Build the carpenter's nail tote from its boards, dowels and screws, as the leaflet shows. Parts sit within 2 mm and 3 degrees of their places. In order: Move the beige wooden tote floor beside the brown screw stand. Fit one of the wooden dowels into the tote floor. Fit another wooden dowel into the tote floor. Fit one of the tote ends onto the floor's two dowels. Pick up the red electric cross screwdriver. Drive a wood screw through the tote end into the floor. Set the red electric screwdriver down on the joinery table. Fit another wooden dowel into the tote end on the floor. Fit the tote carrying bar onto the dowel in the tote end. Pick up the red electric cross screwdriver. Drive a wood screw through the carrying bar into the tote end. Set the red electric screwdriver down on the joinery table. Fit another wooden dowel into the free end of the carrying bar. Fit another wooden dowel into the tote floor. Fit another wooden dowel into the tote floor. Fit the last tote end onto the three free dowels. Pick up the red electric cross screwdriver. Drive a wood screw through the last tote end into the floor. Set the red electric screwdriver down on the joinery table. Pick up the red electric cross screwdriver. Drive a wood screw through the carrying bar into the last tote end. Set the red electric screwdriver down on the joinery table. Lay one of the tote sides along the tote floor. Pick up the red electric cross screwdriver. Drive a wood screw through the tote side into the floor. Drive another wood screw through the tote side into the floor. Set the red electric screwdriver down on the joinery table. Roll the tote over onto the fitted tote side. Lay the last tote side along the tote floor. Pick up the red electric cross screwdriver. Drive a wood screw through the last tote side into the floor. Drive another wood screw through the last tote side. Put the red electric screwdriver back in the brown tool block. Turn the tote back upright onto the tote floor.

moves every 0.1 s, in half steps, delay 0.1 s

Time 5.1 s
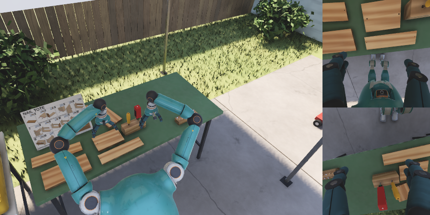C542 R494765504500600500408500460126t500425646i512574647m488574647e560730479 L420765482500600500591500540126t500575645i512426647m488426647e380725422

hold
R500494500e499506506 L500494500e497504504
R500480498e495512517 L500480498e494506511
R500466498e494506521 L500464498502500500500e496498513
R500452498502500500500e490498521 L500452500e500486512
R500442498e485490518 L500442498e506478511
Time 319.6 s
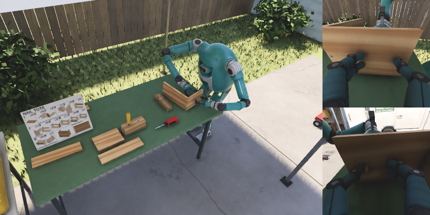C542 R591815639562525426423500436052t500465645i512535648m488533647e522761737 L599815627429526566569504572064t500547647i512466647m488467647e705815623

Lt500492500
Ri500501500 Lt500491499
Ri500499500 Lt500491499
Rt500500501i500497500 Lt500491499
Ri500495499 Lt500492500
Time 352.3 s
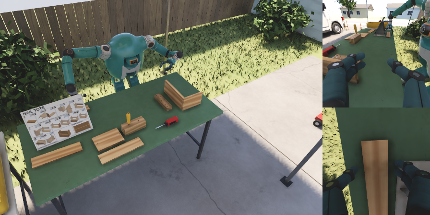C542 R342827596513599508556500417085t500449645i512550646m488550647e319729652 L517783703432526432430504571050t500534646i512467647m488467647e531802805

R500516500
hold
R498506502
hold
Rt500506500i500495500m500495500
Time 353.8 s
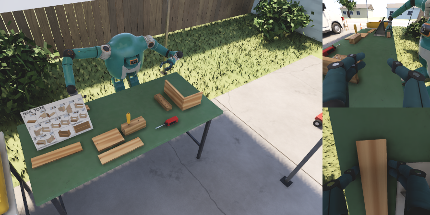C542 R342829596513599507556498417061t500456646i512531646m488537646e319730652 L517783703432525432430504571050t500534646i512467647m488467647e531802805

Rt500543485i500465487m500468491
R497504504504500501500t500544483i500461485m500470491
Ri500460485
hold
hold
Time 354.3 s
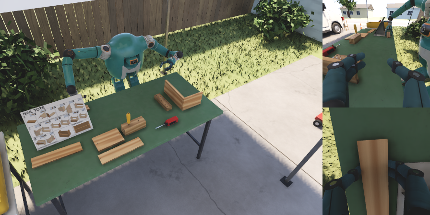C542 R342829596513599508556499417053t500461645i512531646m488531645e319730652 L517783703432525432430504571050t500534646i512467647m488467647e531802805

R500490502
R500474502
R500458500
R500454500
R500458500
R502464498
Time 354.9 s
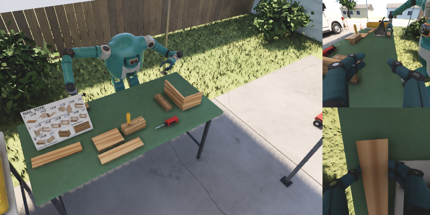C542 R341821596513599509556500417053t500461645i512531646m488531646e317727655 L517783703432526432430504571050t500534646i512467647m488467647e531802805

R500480500
R500492500
hold
hold
hold
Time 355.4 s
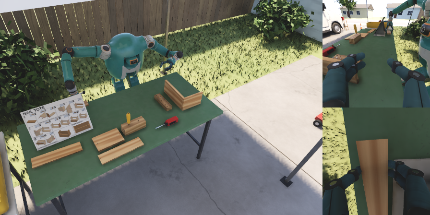C542 R342817596513599509556500417053t500461645i512531646m488531646e317726656 L517783703432526432430504571050t500534646i512467647m488467647e531802805

B500502500
B499504500
B499507500
B498509500
B497512500
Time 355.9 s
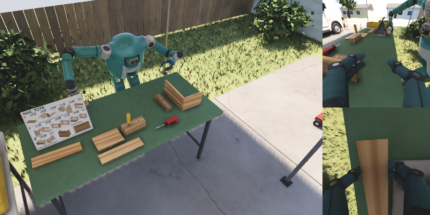C542 R343817597513599509556500417053t500461645i512531646m488531646e319726658 L519783704432526432430504571050t500534646i512467647m488467647e533802806

B497515501
B497518501
B496520501
B495523500
B495525500
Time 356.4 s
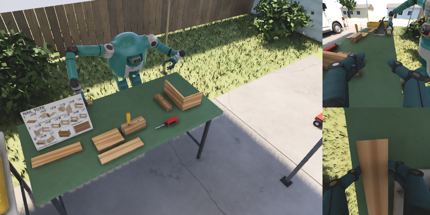C542 R350818604513599509557500418053t500461645i512531646m488531646e327726664 L526783711432526431430504571050t500534646i512467647m488467647e541802814

B495527501
B494529501
R500500500 B494531501
B493532501
B493534501
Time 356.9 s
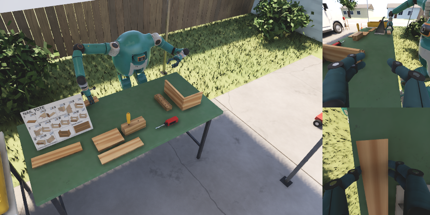C542 R362818614513599509557500418053t500461645i512531646m488531646e339726675 L537783722432526431430504571050t500534646i512467647m488467647e552802825

B493536501
B493537501
B492537501
B492538501
B492539501
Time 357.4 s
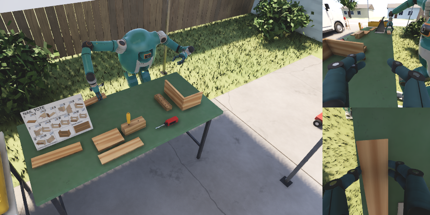C542 R377818628513599509557500418053t500461645i512531646m488531646e354726689 L552783737432526431429504571050t500534646i512467647m488467647e567802840

B492540501
B492540501
B492540501
B492540501
B492540501
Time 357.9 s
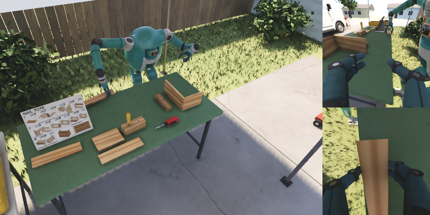C542 R394818643513599509557500418053t500461645i512531646m488531646e370726704 L568783752433526431429504570050t500534646i512467647m488467647e583802856

B492539501
B493538500
B493537500
B493536501
B493535501
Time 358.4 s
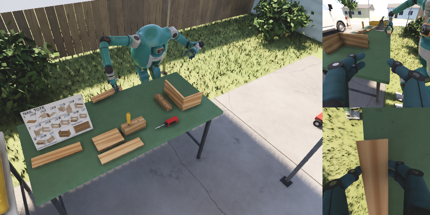C542 R410818658513599509558500418053t500461645i512531646m488531646e386726718 L584783767433526431429504570050t500534646i512467647m488467647e598802870

B493533501
B493532501
B494530501
B494528501
B495526501
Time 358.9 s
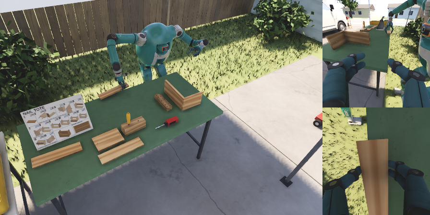C542 R423817670513599509558500418053t500461645i512531646m488531646e398726730 L597783780433525430429504570050t500534646i512467647m488467647e610802883

B495524500
B496521500
B496518500
B497516501
B497514501
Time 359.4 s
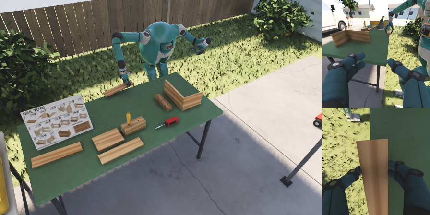C542 R432818678513599509558500419053t500461645i512531646m488531646e407726738 L605783789433525430429504570050t500534646i512467647m488467647e618802891

B498511500
B499508500
B499505500
hold
Rt500543484i500460483m500469489 B500502499
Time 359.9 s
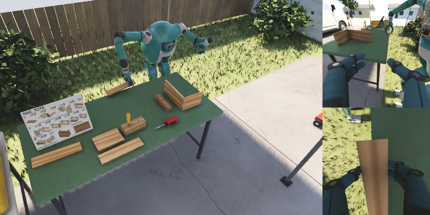C542 R435818681513599509558500419053t500461645i512531646m488531646e410726740 L609783792433526430428504570050t500534646i512467647m488467647e621802894

B500503495
B500506490
B500508485
B500511481
B500514476
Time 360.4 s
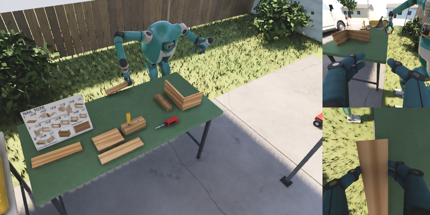C542 R432818685513599509555500417053t500461645i512531646m488531646e408726747 L609783790431526432431504572050t500534646i512467647m488467647e626802891

B500517472
B501519467
B501521463
B501523459
B501525456
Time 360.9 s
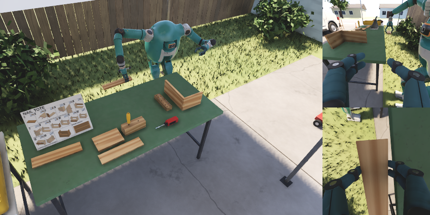C542 R423818701514599507545500411053t500461645i512530646m488531646e407726766 L612783783423526441440504580050t500534646i512467647m488467647e641802881

B501527452
B501529449
B502531446
R500498500500500502500 B502533442
B502534440
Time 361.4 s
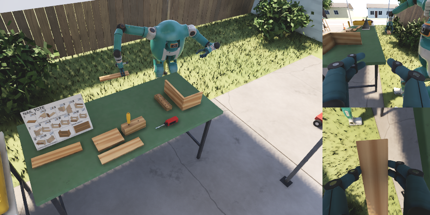C542 R413818727515599504527500404053t500461645i512530646m488531646e410726795 L614783773413526457456504590050t500534646i512467647m488467647e662802862

B502535437
B502537436
B502538434
B502539432
B503539431
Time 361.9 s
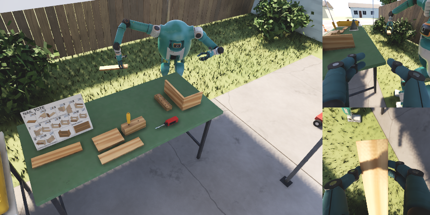C542 R408817763516599501503500400053t500461645i512530646m488531646e421726830 L613783758406526479479504598050t500534646i512467647m488467647e682802833

B503539430
B503540430
B502540429
B502540430
B503540430
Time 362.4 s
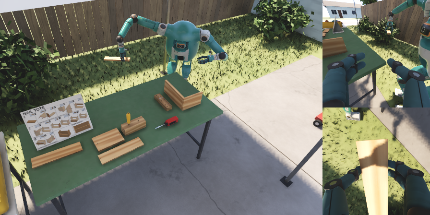C542 R411817802515599496477500403053t500461645i512530646m488531646e442726863 L609783744403525505506504600050t500534646i512467647m488467647e694802798

B503539431
B503538432
B502538433
B502537435
B502536437
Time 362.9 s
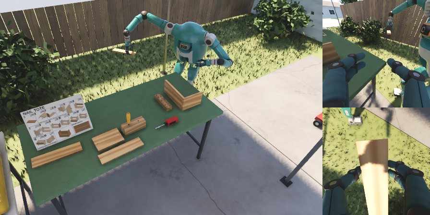C542 R425818837514599493453500412053t500461645i512530646m488531646e470726889 L601783731408526529531504595050t500534646i512467647m488467647e697802761

B502535439
B502533442
B502531445
B501530447
B501528450
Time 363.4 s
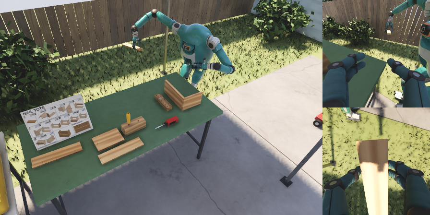C542 R444817864512599490434500425053t500461645i512530646m488531646e498726904 L591783721417526549551504586050t500534646i512467647m488467647e693802731

B501526454
B501523459
B501521463
B501519466
B500517470
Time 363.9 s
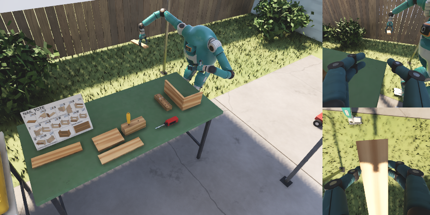C542 R460817881510599488423500436053t500461645i512530646m488531646e519726911 L583783716425526562564504576050t500534646i512467647m488467647e685802710

B500515475
B500512480
B500509484
B500506488
B500504493
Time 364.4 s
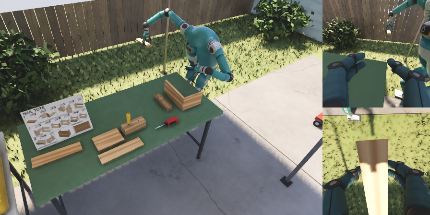C542 R470817888509599487418500443053t500461645i512530646m488531646e530726914 L579783714431526567570504571050t500534646i512467647m488467647e681802701

hold
B501502500
B502505500
B504509500
B505513500
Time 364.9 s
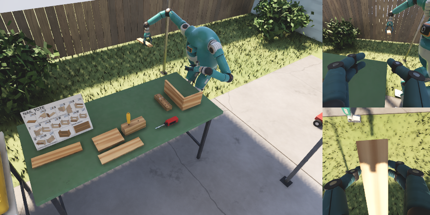C542 R471818888509599487418500443053t500461645i512530646m488531646e531726912 L579783713431526568571504570050t500534646i512467647m488467647e681802698

B506517500
B507520500
B509523500
B510526499
B511528499
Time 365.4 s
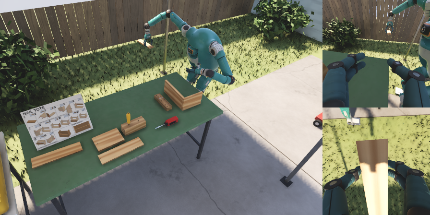C542 R473818877509599487418500443053t500461645i512530646m488531646e533726900 L581783702431526568571504570050t500534646i512467647m488467647e683802686

B512530500
B512532500
B513534500
B514536500
B514538499
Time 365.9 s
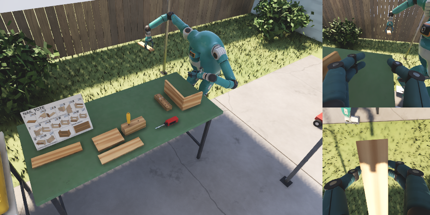C542 R477818859509599487418500443053t500461645i512530646m488531646e537726881 L585783684431526568571504570050t500534646i512467647m488467647e687802668

B514539499
B515539500
B515539500
R498500500 B515539499
B515538499
